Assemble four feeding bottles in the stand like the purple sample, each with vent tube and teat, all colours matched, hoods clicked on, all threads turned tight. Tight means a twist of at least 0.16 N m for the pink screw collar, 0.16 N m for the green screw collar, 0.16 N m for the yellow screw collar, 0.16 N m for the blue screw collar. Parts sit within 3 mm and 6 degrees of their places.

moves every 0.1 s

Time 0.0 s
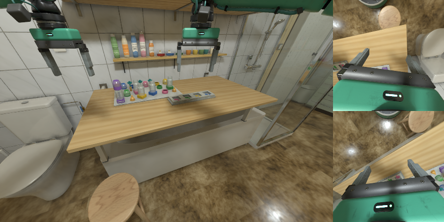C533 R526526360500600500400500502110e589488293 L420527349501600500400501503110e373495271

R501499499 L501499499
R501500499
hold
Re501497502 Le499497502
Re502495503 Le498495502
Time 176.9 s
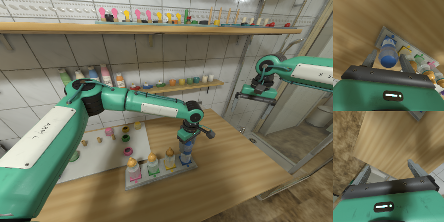C533 R593574358500600500413500549110e641522277 L526616341501600499421500439068e435539331

L500491498
L499481499
L496471501e497485496
L491466504500499500500
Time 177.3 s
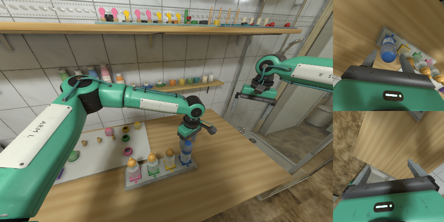C534 R593574358500600500413500549110e641522277 L526610341501600499421500439068e434535330

L478470511
L466479520500498500503
L458493525500498500500
L456504526500498500500e468506497
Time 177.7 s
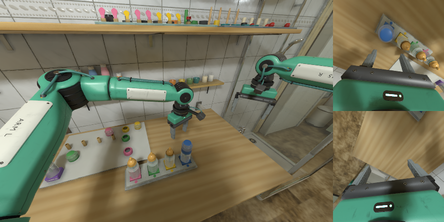C533 R593574358500600500413500549110e641522278 L513599350501600500422500437068e422532328

L456510525500498500500e470508497
L458511525500498500500e472511497
L457513525500498501500e473512496
L456513525500498500500e474511495
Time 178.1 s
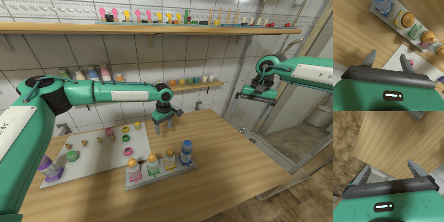C533 R593574358500600500413500549110e641522277 L494605362500600499425500434071e408536326

L457513525500498500500
L457513525500498500500
L457512525500498500500
L457512525501498500500
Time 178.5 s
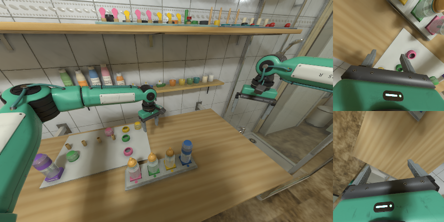C534 R593574358500600500413500549110e642522277 L475611373501600499427500432071e397542323

L457512526501498501500e485510495
L457513526500498501500e489508496
L457512525500498500500e490510497
L457512525501498500500e490512497
